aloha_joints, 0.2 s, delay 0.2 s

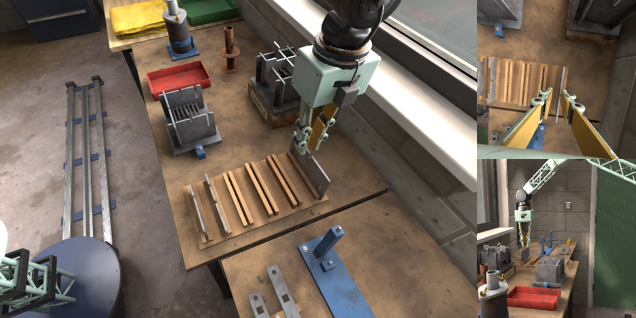R joints 8 59 73 0 49 -98, 972 -131 951, -2 1 -100, 100 -1 -2, 24. Torso joints 244. Camera 679 -438 1429, 19 55 -81, 93 -37 -3
[0.140, 1.025, 1.281, 0.008, 0.855, -1.703, 0.14, 0.244]

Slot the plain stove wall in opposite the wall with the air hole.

[0.146, 1.037, 1.256, 0.000, 0.852, -1.704, 0.14, 0.244]
